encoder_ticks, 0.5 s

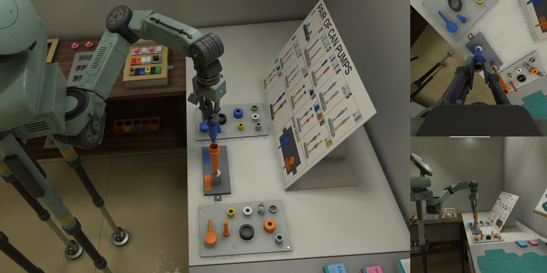R joints -60 112 71 113 -118 -98 -100, 629 -22 226, 0 0 -100, 65 -76 0, 19. Torso joints 621. Base. Camera 505 -793 1053, 8 64 -77, 98 -20 -7
1370,3326,2851,3333,700,935,911,19,621,0,0,2048

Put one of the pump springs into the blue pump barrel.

1370,3326,2851,3334,701,935,910,34,621,0,0,2048
